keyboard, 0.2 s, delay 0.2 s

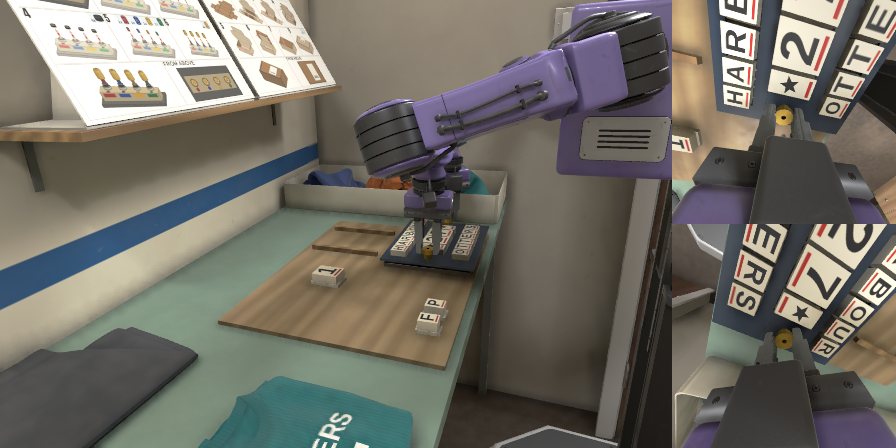R 262 390 1126, 0 100 0, -97 0 -24, 25. L 177 391 932, 0 100 0, 94 0 -35, 25. Base. Camera 452, -2 33 94, 100 5 0

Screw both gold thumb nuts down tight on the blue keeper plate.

R> e24 x10 L> e25 x9
